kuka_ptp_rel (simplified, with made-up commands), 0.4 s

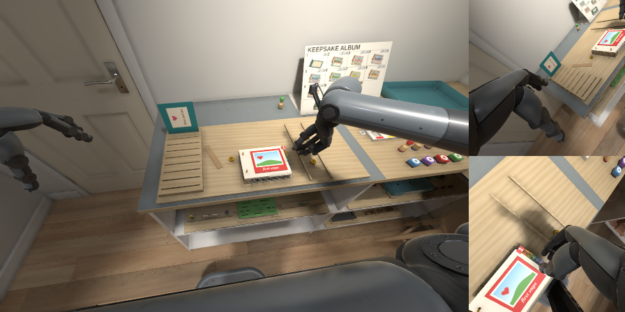R joints 41 90 -48 123 90 -79 132, 488 -289 107, -2 63 -78, 2 -78 -63, 14, tips 16 32 123, 25 62 125, 6 62 124, -13 40 66. L joints 67 146 -64 136 -48 46 164, 372 294 307, 0 1 -100, -94 34 0, 96, tips 17 13 122, 29 -106 123, 6 -107 125, -18 -107 121. Torso joints 673. Base. Head -8 52. Camera 124 -11 571, 61 -9 -79, -14 -99 0

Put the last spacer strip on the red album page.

R: PTP_REL {A1 5.70, A2 -6.15, A3 -4.37, A4 1.80, A5 -10.33, A6 -5.24, A7 -13.01}
R: GRIP(13.9)
L: PTP_REL {A1 -0.01, A2 0.15, A3 -0.38, A4 0.30, A5 -0.15, A6 -0.38, A7 -0.12}
SET_torso({t1 2.4})
